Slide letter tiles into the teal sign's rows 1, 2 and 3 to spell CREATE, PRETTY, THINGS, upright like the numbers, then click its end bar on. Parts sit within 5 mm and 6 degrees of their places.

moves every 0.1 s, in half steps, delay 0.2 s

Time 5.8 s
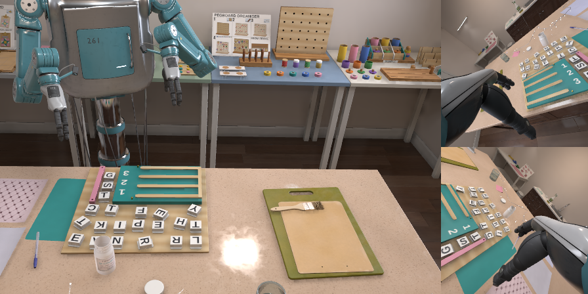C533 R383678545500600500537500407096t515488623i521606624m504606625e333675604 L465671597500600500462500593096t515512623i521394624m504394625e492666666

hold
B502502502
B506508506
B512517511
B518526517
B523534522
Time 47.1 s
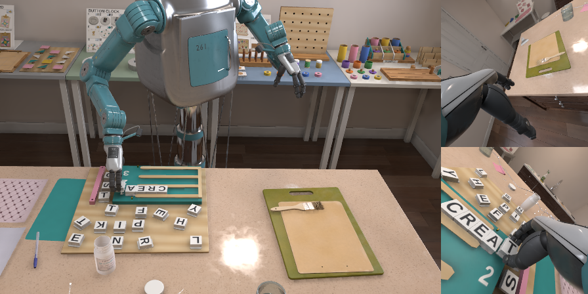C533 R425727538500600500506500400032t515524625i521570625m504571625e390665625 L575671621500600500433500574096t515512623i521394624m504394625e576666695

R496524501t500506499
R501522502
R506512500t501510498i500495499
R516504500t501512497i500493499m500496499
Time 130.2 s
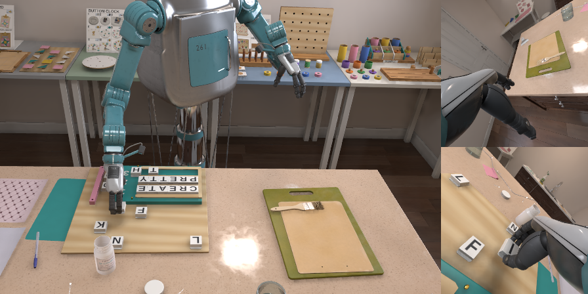C533 R431725514500600499506499400031t515523624i521569625m504570625e412678609 L575671621500600500433500574096t515512623i521394624m504394625e576666695

R484502635t501508499i500494499e418444611
R485502637m500498499e412424602
R486502634e419412590
R487504622t501508499i500495499e448420582
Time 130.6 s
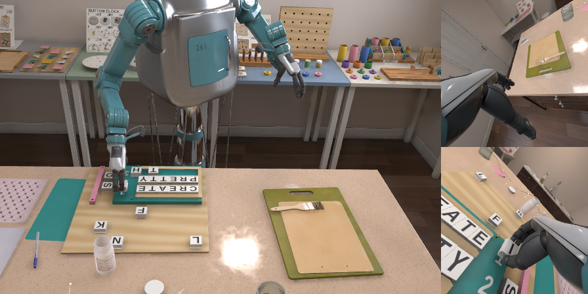C533 R427725542500600499506499400032t515523625i521569625m505570625e397668633 L574671621500600500433500574096t515512623i521394624m504394625e576666695

R490506600t501507499e481440577
R493508566t501506499m500499500
R497508534i500496499
R499508513t500505499
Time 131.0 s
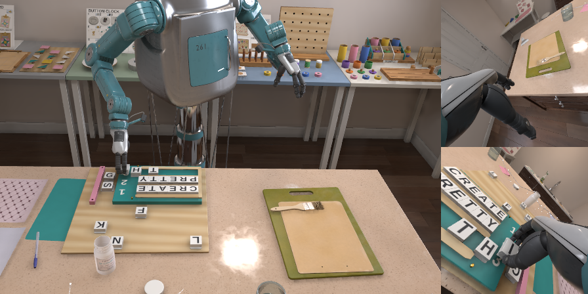C533 R425726563500600499506499400032t515522625i521569626m504570625e391655649 L575670621500600500433500574096t515512623i521394624m504394625e576666695

R499506504
hold
Rt501506499
Rt501507498
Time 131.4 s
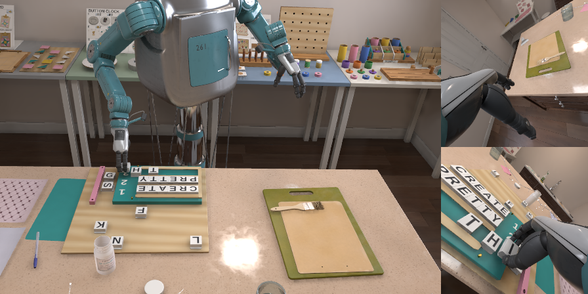C533 R424727565500600500506500400033t515522625i521569625m504570625e391654650 L574671621500600500433500574096t515512623i521394624m504394625e576666695

Rt501508498i499495499
Rm500498499
R500504500t501511498i499492498m500496499
R500510500500502500500t501512498i500491498
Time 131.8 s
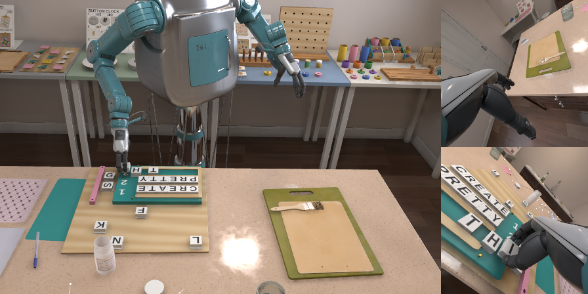C533 R424727565500600500506500400032t515523624i521569625m504571625e391654650 L575671621500600500433500574096t515512623i521394624m504394625e576666695

R502518499500504500500t501513497
R502522499500504500500
R504520499t501512498
R510512499
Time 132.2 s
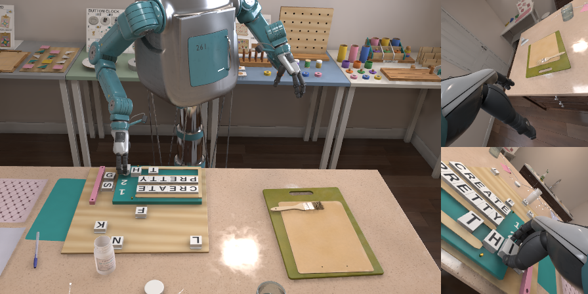C533 R425730565500600500504500400031t515523624i521569625m504570625e393655650 L575671621500600500433500574096t515512623i521394624m504394625e576666695

R521506501t501510498i500492498m500497499
R536502503i500493499e519516501
R538500502t501509498e514514496
R527500501i499494499m500498500e504508493
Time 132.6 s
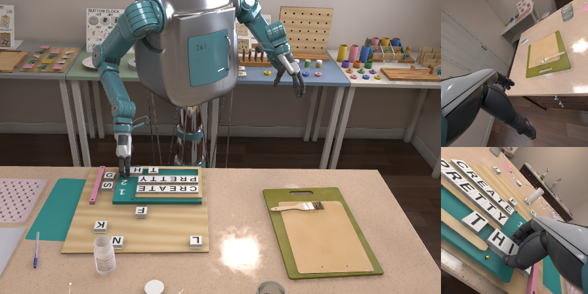C533 R429732565500600500504500400032t515523624i522569625m504570625e397659650 L574671621500600500432500574096t515512623i521394624m504394625e576666695

R515500500t501508499e498504492
R506500500e497502497
Rt501507499i500495499e499500498
Rm500499500
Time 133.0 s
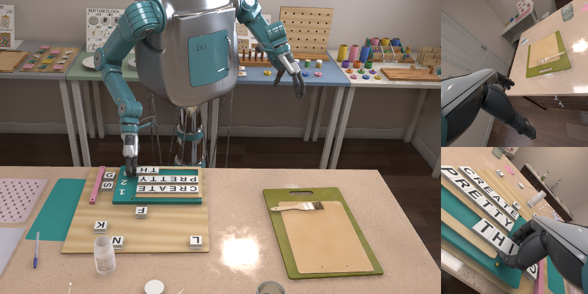C533 R433732565500600500503500400032t515523624i521569626m504570625e397660649 L574671621500600500432500574096t515512623i521394624m504394625e576666695

Rt500506499i500496499
Rt500505499
Rt500504500i500497500
R502500499t500501500i500499500m500499500e497500497
R504500501t500499500i500501500m500501500e492498492
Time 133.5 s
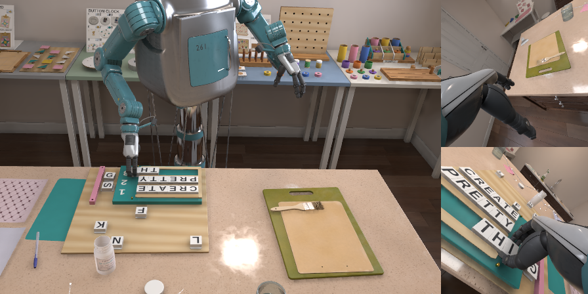C533 R433732565500600500503500400032t515522624i521569626m504570625e397660649 L574671621500600500433500574096t515512623i521394624m504394625e576666695

R504502501m500502500e489498490
R504500501t500499500i500502500m500503500e489498490
R504492501t500498500i500503500m500503500e487496491
R501482498t500495500i500507500m500505500e480490489
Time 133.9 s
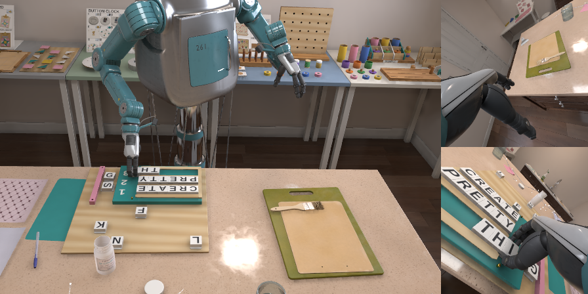C533 R434732565500600500503500400035t515521625i521571626m504571625e396660648 L575671621500600500432500574096t515512623i521394624m504394625e576666695

R500472492t500496500i500505500e471488479
R501466479e473492470
R500476446e487514452
R501488413e498532424
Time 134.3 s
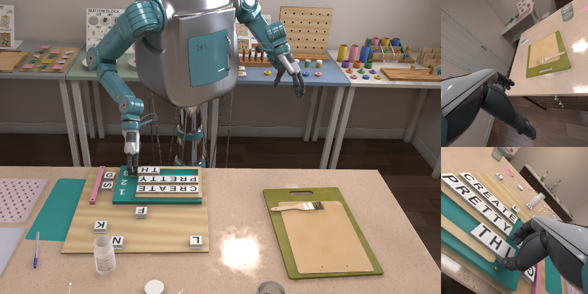C533 R434728564500600500504500400045t515517625i521577626m504576625e392658645 L575671621500600500432500574096t515512623i521394624m504394625e576666695

R500496384
R500498368
R500500361
R500498361
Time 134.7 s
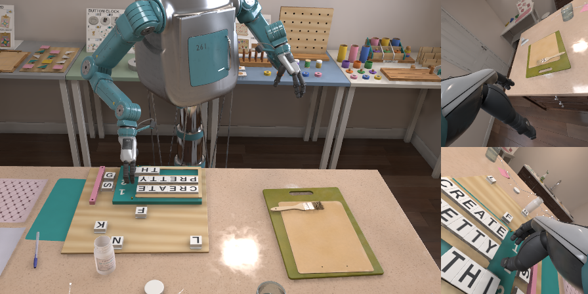C533 R434726541500600500504500400045t515516625i521577626m504577625e390665623 L575671621500600500433500574096t515512623i521394624m504394625e576666695

R501498363500498500500
R501498363
R500500361
R501504363
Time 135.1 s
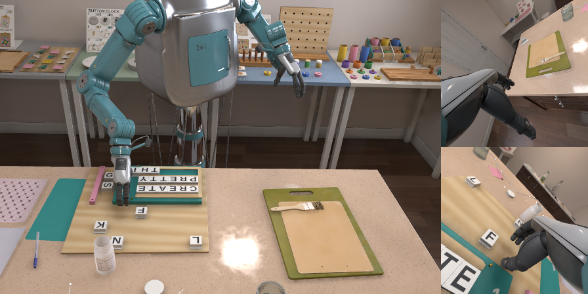C533 R435726512500600501504501400045t515516625i521577626m504577625e395667597 L575671621500600500432500574096t515512623i521394624m504394625e576666695

R500510378
R502518398498498501500
R501522434
R501522467
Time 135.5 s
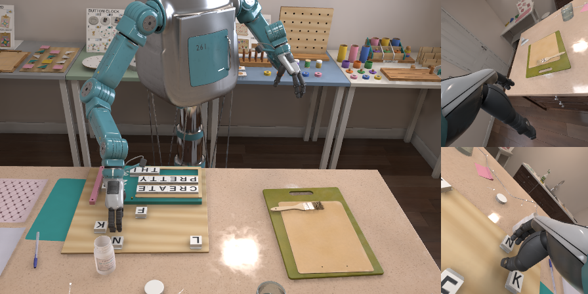C533 R435727488500600501504501400045t515516625i521577626m504577625e403665580 L575671621500600500432500574096t515512623i521394624m504394625e576666695

R501518489
R501512498
hold
hold
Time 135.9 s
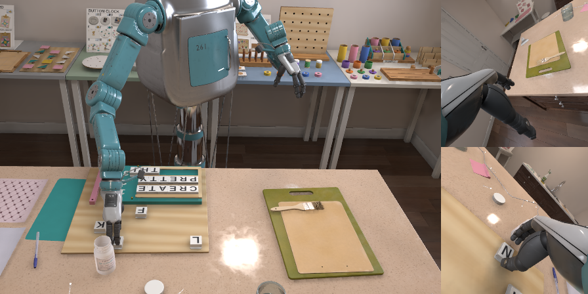C533 R435731481500600500505500400045t515516625i521577626m504577625e411663571 L575671621500600500433500574096t515512623i521394624m504394625e576666695

hold
R502514501t500502500i500498500m500498500
R504528501
R502530501
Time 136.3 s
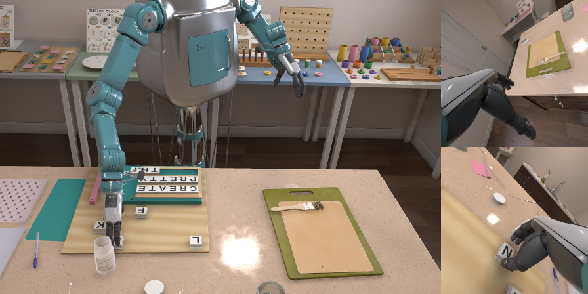C533 R435732481500600500505500400045t515517625i521577626m504576625e412663571 L574671621500600500433500574096t515512623i521394624m504394625e576666695

R502524499
R500514500
hold
hold
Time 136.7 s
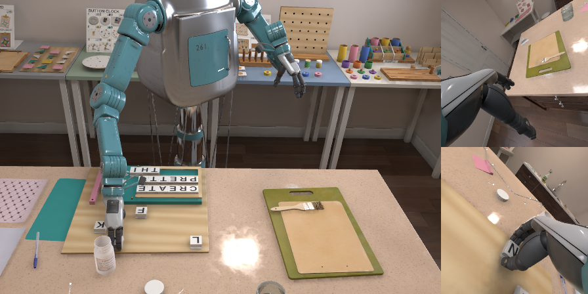C533 R435737481500600500505500400042t515518625i521575626m504575625e414664571 L575671621500600500432500574096t515512623i521394624m504394625e576666695

R502500499t500503500i500495500m500497500
R504500499t500505500i500494500m500495500
Rt500505500m500495500
R501496502t500508498i500494498m500498499
R501484502t500509498i500494498m500498499
